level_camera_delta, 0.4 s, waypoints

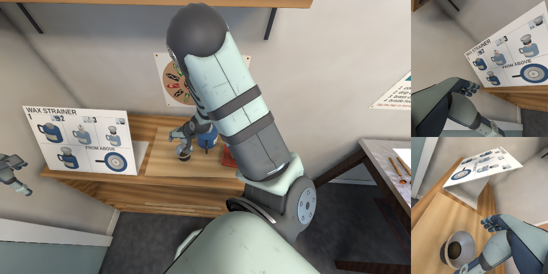R -106 539 371, 0 100 0, -86 0 51, 81, tips 13 -16 101, 18 94 101, 3 94 102, -11 95 100. L -457 362 148, 0 100 0, 69 0 -72, 81, tips 13 10 103, 18 -89 104, 3 -89 105, -11 -90 102. Base. Head -44 52. Camera 660, 0 79 61, 100 0 0

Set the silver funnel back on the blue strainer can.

R499519500499501500500t500501500i500500500m500500501r500500500 L500500500 B500500500
